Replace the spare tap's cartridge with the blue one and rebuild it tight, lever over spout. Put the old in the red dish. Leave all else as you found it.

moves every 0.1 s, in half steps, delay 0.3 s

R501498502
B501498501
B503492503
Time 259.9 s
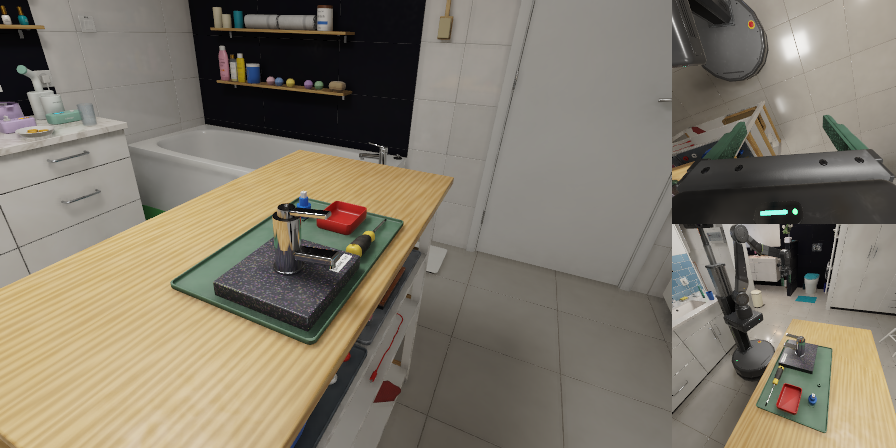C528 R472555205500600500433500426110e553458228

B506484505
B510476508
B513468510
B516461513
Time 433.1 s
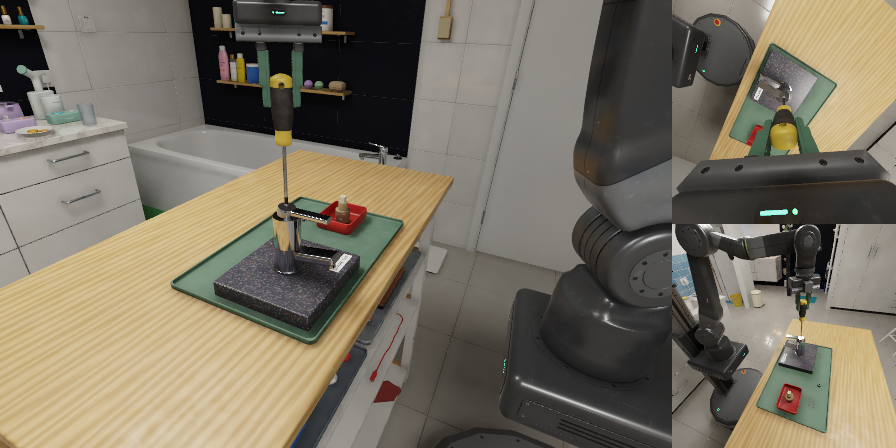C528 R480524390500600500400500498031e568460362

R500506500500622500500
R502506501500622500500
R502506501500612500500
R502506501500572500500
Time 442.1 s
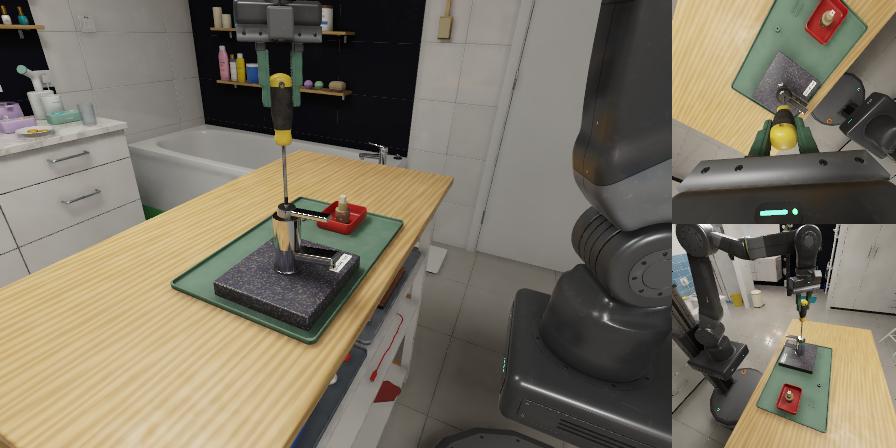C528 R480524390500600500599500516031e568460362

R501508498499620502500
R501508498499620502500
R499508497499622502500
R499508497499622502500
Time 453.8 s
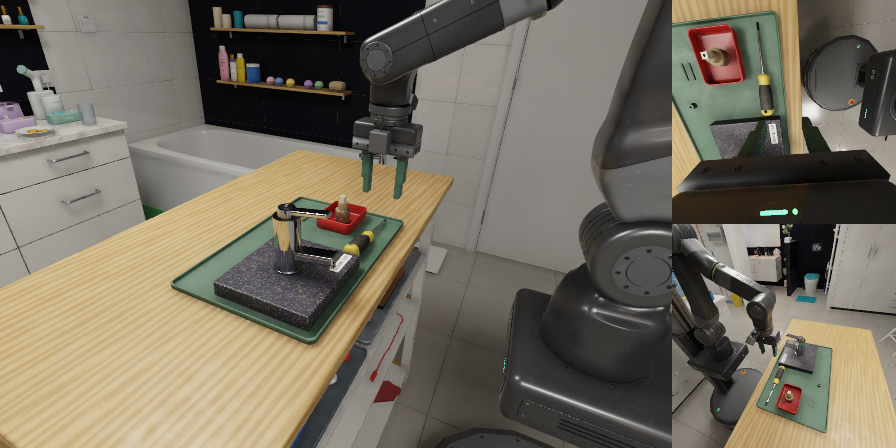C528 R523566409500600500589500454050e585456365

hold
R500502500
hold
hold
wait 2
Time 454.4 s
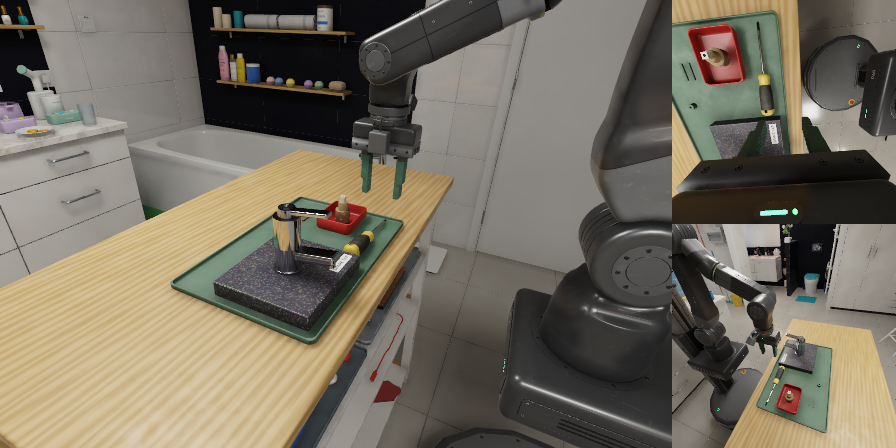C528 R523567409500600500589500454050e585456365

hold
hold
hold
hold
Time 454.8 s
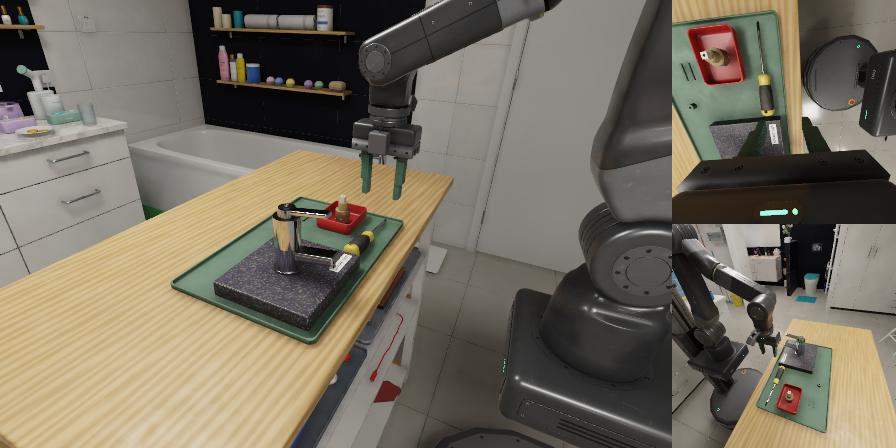C528 R523567409500600500589500454050e585456365

hold
hold
hold
hold
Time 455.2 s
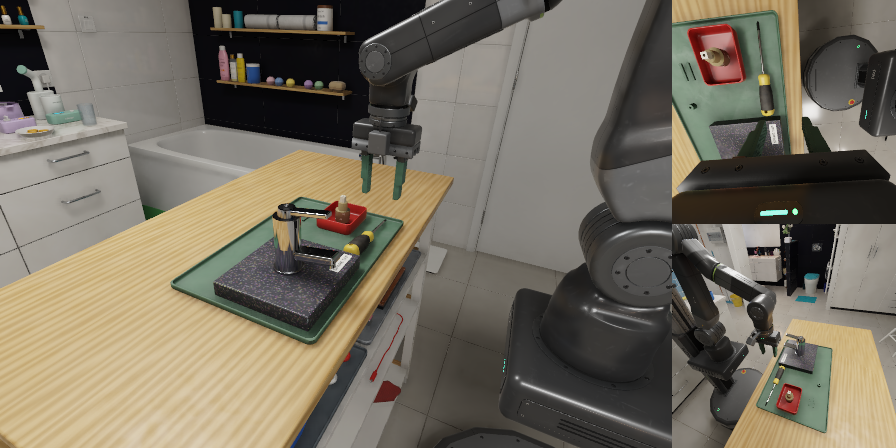C528 R523567409500600500589500454050e585456365

done
